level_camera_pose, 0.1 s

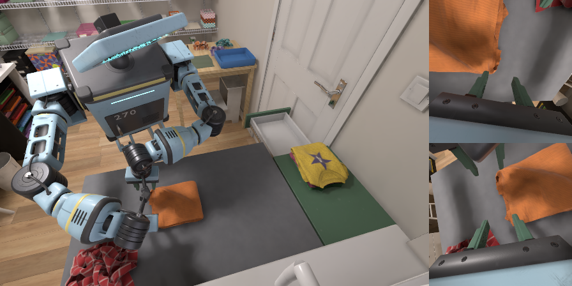R -251 702 289, -20 84 50, 98 15 14, 50. L -275 702 421, -16 98 8, -98 -14 -14, 50. Base. Camera 1553, 0 73 69, 100 0 0
R437675322480584550598515514050 L431676355484598508402486486050 B500500500

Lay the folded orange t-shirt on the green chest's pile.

R438675322480584550598515514050 L432676355484598508402485486050 B506515504
